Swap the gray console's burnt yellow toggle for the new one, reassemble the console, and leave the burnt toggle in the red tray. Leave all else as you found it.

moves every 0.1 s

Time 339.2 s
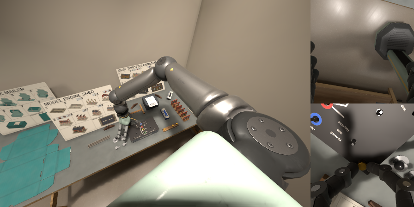C549 R450676341500600500459500409010t500486645i523603629m500513646r477601631e512564346 L363596213501600500582500558126t500576645i523426647m500426647r477426647e411488162 E466549

R501500499500558501500t500508496i500492506m500487495r500494505
R501499499501556501500t500507497i500493506m500489496r500493506
R501500499501557500500i500494505r500495504e504514499
R501500498500557500500t500504499i500493505m500495499r500497502
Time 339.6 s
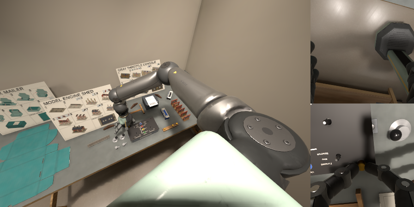C549 R450675341500600500404500474007t500486644i523595635m500511646r477593637e514570346 L363595213501600500582500558126t500576645i523426647m500426647r477426647e412488162 E466549

R501500498500557501500i500497502m500495498r500499500
R501501498500557501500i500500499r500501499e505513499
R501501498500557501500i500500499r500504497
R501501498501557501500i500498501m500494498
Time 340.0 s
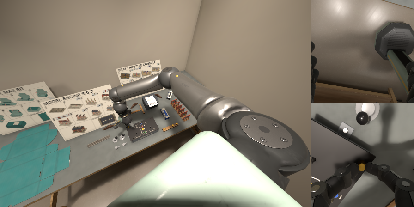C549 R450675341500600500418500557008t500487644i523592637m500512646r477589640e517575346 L363595213501600500582500558126t500576645i523426647m500426647r477426647e412488162 E466549

R501501498501553501500t500503499i500497502
R501501498500533500500
hold
hold
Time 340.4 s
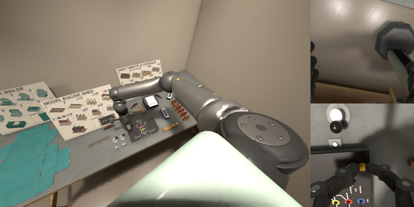C549 R450675342501600500456500590008t500487644i523589639m500512646r477591638e518579345 L363595213501600500582500558126t500576645i523426647m500426647r477426647e412488162 E466549

hold
R500501498500500501500t500501500m500496499r500502499
R500501498500496501500t500499500m500499500r500501500
R501501498500475500500m500501500e497491501
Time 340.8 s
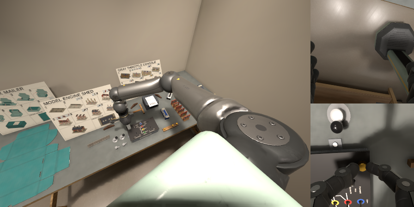C549 R450675341500600500450500587009t500486644i523589639m500513646r477592638e518580345 L363595213501600500582500558126t500576645i523426647m500426647r477426647e411488162 E466549

R501501499499453499500t500499500
R500500499499444499500t500499500m500500499
R501499500499442500500t500498500m500500499
R502499501500442500500m500501500
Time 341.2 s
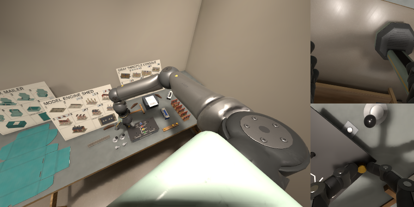C549 R450675341500600500402500521012t500484644i523589639m500514646r477591639e516574346 L363595213501600500582500558126t500576645i523426647m500426647r477426647e412488162 E466549

R502499501500442500500e492485500
R501499500500443500500t500499499
R501499501500443500500
R501499500499444499500e492486499
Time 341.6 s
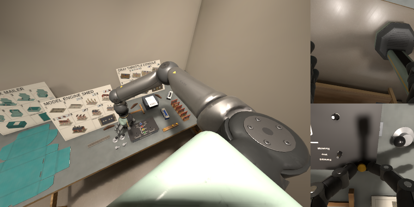C549 R450676341500600500420500439014t500483644i523589639m500515646r477591639e514568346 L363596213501600500582499558126t500576645i523426647m500426647r477426647e411488162 E466549

R501498500499443499500t500500501i500514490m500499500r500512490
R502498500500442499500t500502501m500496500e490482497
R502498501500447500500
R501499500500466500500t500504500m500496500
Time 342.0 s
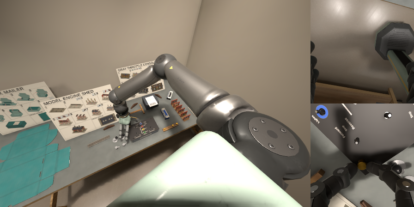C549 R450675341500600500489500401012t500484645i523602630m500513647r477599633e511560345 L363595213501600500582500558126t500576645i523426647m500426647r477426647e412488162 E466549

R502500500500493500500t500504500m500501500
R502500500500523500500t500504501
R502500500500546501500t500501499m500494498r500503497
R502500499500556501500t500504498i500498502m500489496r500501499e506516502
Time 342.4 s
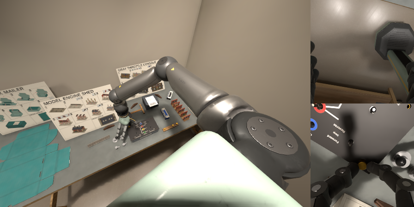C549 R451675341500600500449500414010t500486645i523602630m500513647r477599632e512563346 L363595213501600500582500558126t500576645i523426647m500426647r477426647e412488162 E466549

R502500498500557501500t500507496i500494505m500485494r500497503
R501500498501558500500i500492506m500487495r500494504
R501500499500558500500t500508497i500493506r500494505e504515499
R501500498500556501500t500506498i500494505m500490497r500494504
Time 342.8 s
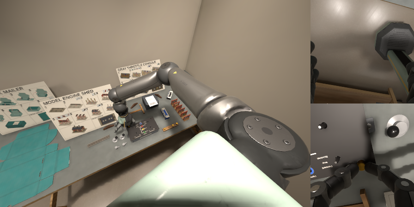C549 R450675341500600500401500484007t500486644i523595636m500511646r477593637e515569346 L363595213501600500582500558126t500576645i523426647m500426647r477426647e412488162 E466549

R501500498500557501500t500505499i500493504m500494498r500494504
R501501498500557501500i500497502r500498502e502515498
R501501498501557501500t500505498i500501499m500493497r500499501
R501501497501557501500
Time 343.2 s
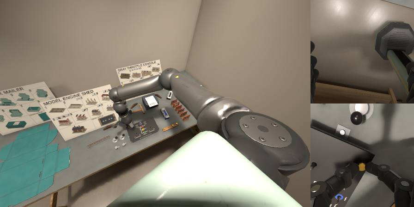C549 R450675342500600501424500565008t500487644i523588640m500512647r477590639e517576346 L363595213501600500582500558126t500576645i523426647m500426647r477426647e411488162 E466549

R500501497500552501500t500503499i500504497m500494498r500501499e501511498
R500501498500533501500t500501500i500501500m500498499r500500499
R500500498500508500500t500499501i500499501m500499500r500500499
R500500498499478500500t500498500m500500499r500501500
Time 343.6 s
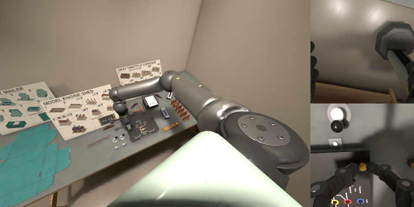C549 R450675341500600500454500589009t500486644i523589640m500513647r477589639e517579345 L363595213501600500582500558126t500576645i523426647m500426647r477426647e412488162 E466549

R500500498499454500500t500498500m500500499r500500501
R501500499500443500500t500498500r500500501
R501499500500442500500t500496500m500502500e493485501
R501499500500443499500
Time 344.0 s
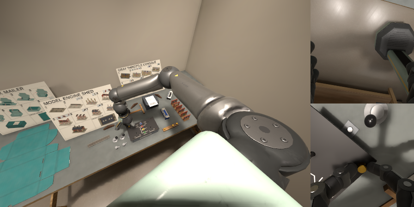C549 R450675341500600500405500531013t500484645i523588641m500514646r477590639e516574346 L363595213501600500582500558126t500576645i523426647m500426647r477426647e412488162 E466549

R501499500500443499500t500497500
R502499501499443499500t500499500
R502498501499443500500i500503498m500501500r500503498e493484500
R502499500499444500500i500508494r500505496
